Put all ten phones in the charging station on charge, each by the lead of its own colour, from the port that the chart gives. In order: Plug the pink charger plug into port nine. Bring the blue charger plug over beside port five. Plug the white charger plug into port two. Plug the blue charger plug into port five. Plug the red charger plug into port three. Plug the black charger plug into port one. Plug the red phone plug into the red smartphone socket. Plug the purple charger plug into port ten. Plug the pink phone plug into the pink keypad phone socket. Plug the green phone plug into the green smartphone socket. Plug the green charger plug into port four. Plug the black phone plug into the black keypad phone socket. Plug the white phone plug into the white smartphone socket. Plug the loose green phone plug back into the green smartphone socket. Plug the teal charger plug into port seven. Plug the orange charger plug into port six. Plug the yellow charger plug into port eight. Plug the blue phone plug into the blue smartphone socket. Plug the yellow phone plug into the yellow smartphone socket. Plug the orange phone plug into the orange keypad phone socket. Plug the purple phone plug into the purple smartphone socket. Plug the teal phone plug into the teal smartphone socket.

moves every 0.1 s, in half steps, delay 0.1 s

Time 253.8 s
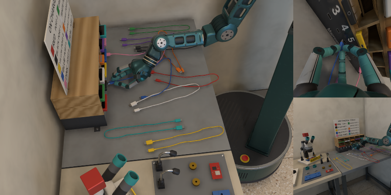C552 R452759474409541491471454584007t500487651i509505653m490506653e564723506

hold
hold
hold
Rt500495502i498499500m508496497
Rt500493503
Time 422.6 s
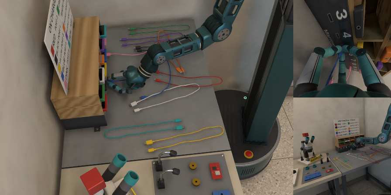C552 R447759471408537516484430570009t500490649i507504652m482510655e557717500

R491496502
R490496497
R491498495
R491498495
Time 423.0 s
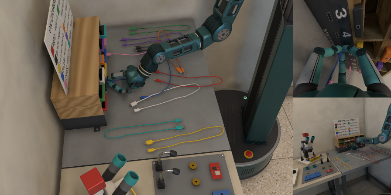C552 R447758471408537516484430569009t500490649i507504652m482510655e557717500

R491500495
R492500500
R490500506
R492498506
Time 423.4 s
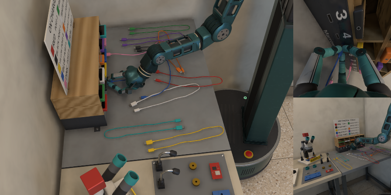C552 R447758471408537516484430569009t500490649i507504652m482510655e556717500

R493496502
R492498500t500488505
R492498498t500483507
Rt500480507
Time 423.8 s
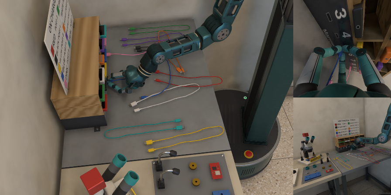C552 R446758471408537516484430570012t500484652i507504652m484509655e556717500

Rt500490504
Rt500505499i502501501m505497498
Rt500512496
Rt500512496i503502502
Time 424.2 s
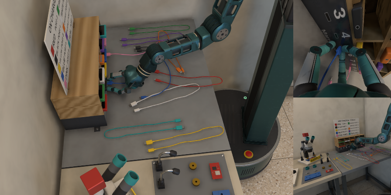C552 R446758472408537516484430570013t500475656i506504652m490506652e556717500

R499500498t500509496i504502502m504498498
Rt500512494m505497498
Rt500513493
Rt500512494i502501500m505497498
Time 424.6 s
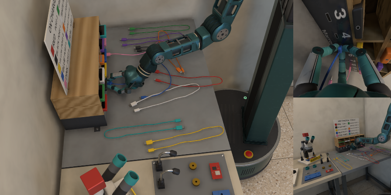C552 R446758471408537516484430569006t500485652i509505653m492505652e556717500

Rt500508496i500500499m505497498
Rt500505499i498499498
hold
R499496498
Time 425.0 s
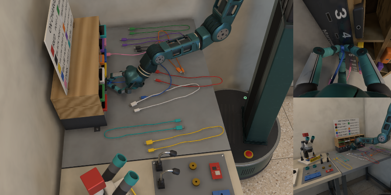C552 R446759471408537516484430569005t500487651i510506653m492505652e556717500

R505496497
R514496496t500496501i497498499
R523492492t500493502i495497499
R534488491t500492502i492495498m505497498
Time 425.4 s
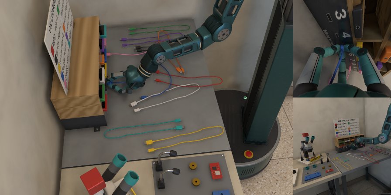C552 R448758471408536516484430570006t500485652i509505653m494504651e559717501

R545488494i491495497
R544492498t500500499i495497498m503499499
R525496501t500504499i499500499
Rt500505499i501500499
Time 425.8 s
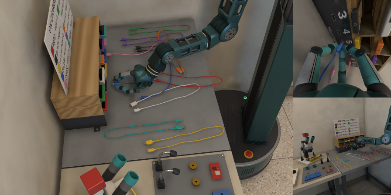C552 R456756470408537515484430570006t500479653i506504653m495503651e565719503

Rt500507499
Rt500510498
Rt500511496
Rt500511495
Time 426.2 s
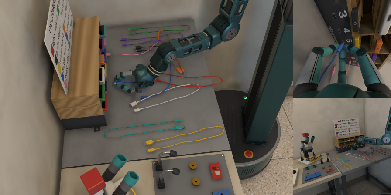C552 R456756470408536516484430570005t500484654i509505654m495503651e565719503

Rt500511494
Rt500510493i496498497
Rt500504495i492496495
Rt500500498i489494494m505497498
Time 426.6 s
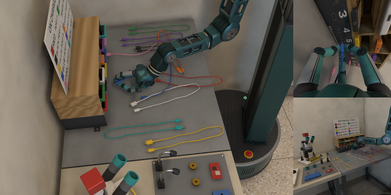C552 R456756470408536516484430570003t500489649i510506653m495503651e565719503

hold
hold
hold
hold
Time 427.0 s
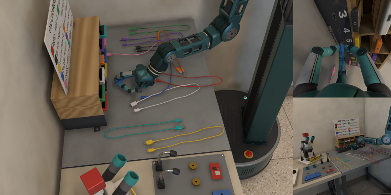C552 R456756470408536516484430570002t500487649i509505653m496502652e565719503

R521506506498494493500
R542510514496488484500
R545512519491474473500
R535510516486460463500
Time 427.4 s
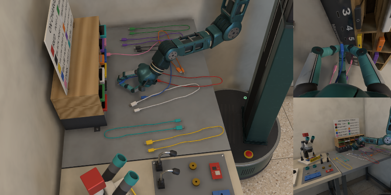C552 R462757471411544509474433570002t500486650i509505653m496502652e569720506

R527512514477452462500
R520516512472452467500
R514524508475464476500
R509528505483478485500
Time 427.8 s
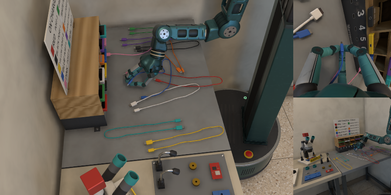C552 R468761473427563473438455564002t500486650i508505653m496502651e564719508

R506520502491490493500
hold
R500502500
hold
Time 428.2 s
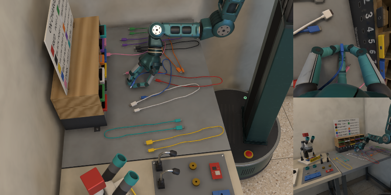C552 R469764473432564464432462562002t500486650i508505653m496502651e562719509

Rt500492500i508505500m491505501
Rt500487500m492504500
Rt500487499i508504499m492504500
Rt500496501i505503500m491505500
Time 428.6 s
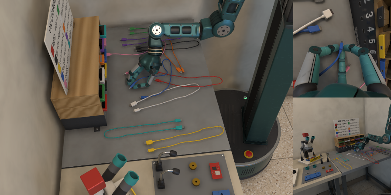C552 R469764473432564465432462562017t500477650i514508652m490506651e562719509

Rt500502502i501501500m490506501
hold
Rt500502502i499499501
Ri499499500
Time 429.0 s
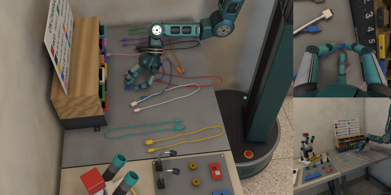C552 R469764473432564465432461562027t500476651i516510652m480511652e562719509

hold
hold
R502492501501500498500
R505482504
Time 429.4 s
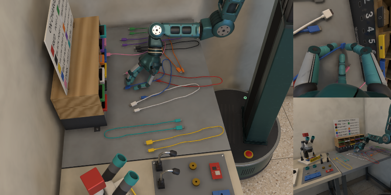C552 R469764473432564465431462562027t500477652i516509652m479512652e562719509

R511460505
R514444508
R509458505
R504484501
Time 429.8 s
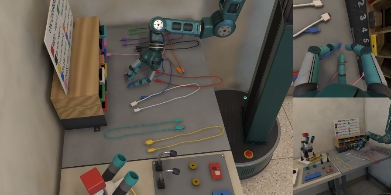C552 R471755474432565465431462562027t500477652i516509652m479512652e564719509

hold
hold
hold
hold
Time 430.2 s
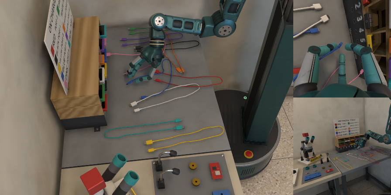C552 R472755474432565465431462562027t500477652i516509652m479512652e564719509

hold
hold
hold
hold
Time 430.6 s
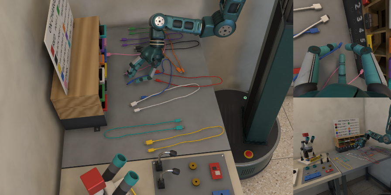C552 R472755474432565465431462562027t500477652i516509652m479512652e564719509

hold
R500504494t500497500i507504500m498501500
R500506485501500498500t500492500i512507500m494504500
R500504477505500491500
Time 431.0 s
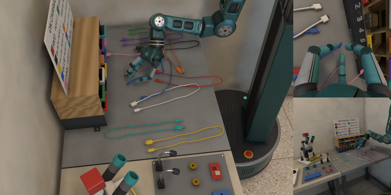C552 R472755473433565465431462562035t500473653i521512652m477513652e564719509

R501500475509500482500
R501494475513500477500
R500488477513500475500
R499478483514500471500
